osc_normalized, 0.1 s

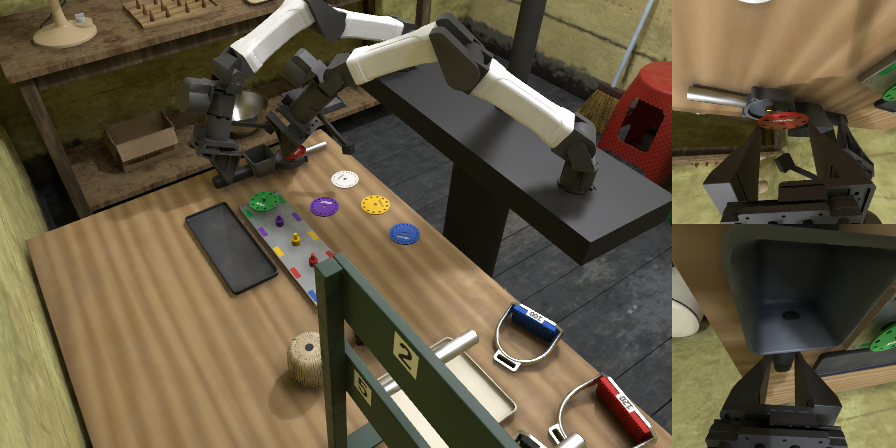R 633 -199 20, 41 21 -89, -2 98 22, 30. L 471 -171 60, 41 -51 -76, 81 59 4, 64. Camera 901 828 823, -35 -64 -68, -87 50 -3

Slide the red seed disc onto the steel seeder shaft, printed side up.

[0.000, 0.000, 0.000, 0.000, 0.000, 0.000, 0.22, 0.000, -0.002, -0.003, 0.000, 0.000, 0.000, -0.44]
